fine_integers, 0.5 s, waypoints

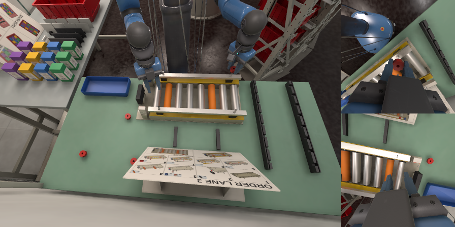R 379 -163 186, 20 4 -98, 18 -98 0, 33. L 307 212 151, 0 0 -100, 87 48 0, 29. Base. Camera 777 -104 730, -44 0 -90, 12 99 -6
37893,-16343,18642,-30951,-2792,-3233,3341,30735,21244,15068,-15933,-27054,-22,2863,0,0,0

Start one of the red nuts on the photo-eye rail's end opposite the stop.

37919,-16327,18636,-30951,-2792,-3232,3341,30678,21248,13814,-15924,-27038,-44,1841,2,-5,-2
